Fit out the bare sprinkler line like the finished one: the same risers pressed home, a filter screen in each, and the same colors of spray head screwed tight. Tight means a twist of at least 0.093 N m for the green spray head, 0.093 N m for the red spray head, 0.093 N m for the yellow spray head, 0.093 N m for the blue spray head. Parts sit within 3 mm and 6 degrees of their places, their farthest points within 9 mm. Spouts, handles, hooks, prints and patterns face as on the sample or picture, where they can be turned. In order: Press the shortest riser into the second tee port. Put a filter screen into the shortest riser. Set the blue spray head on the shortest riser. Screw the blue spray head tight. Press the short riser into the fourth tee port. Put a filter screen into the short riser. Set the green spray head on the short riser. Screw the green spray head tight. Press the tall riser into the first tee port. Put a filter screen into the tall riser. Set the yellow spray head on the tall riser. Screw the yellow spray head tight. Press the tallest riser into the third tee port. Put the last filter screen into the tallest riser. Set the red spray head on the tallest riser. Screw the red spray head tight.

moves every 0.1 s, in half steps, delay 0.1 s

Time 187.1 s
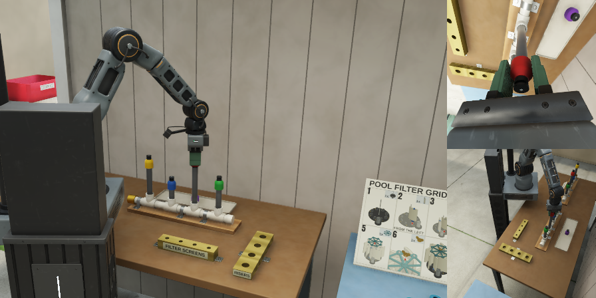C518 R477635618500600499503501600031e423530582

R502500502502618498500
R502500502502616498500
R502500502502616500500
R502500502502618500500
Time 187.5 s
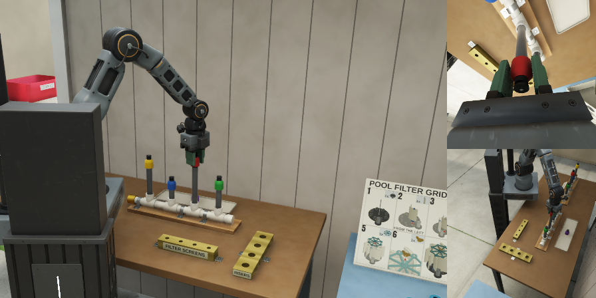C518 R477635618500600500576501565031e423530582

R502500502502618498500
R502500502500616498500
R502500502500616500500
R502500502502616498500
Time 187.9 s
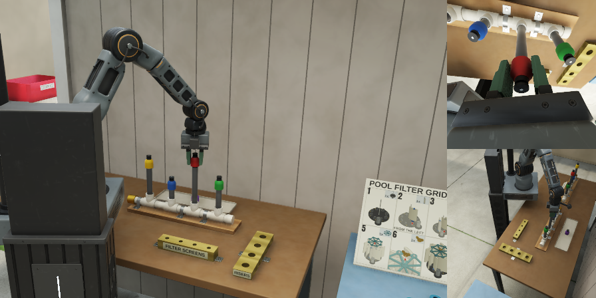C518 R477635618499600500599500487031e423530582

R502500502502610498510
R502500502500570500507
R502500502500528500500
hold
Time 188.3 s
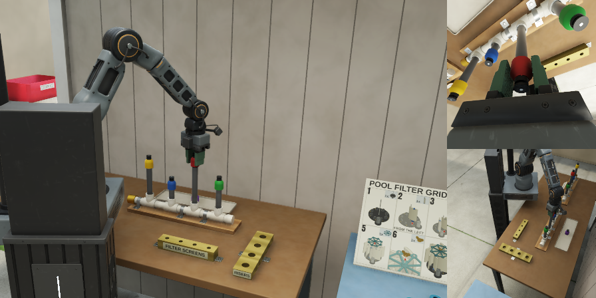C518 R477635618500600500573500432032e423530582

hold
hold
hold
hold
R500498500500454500500
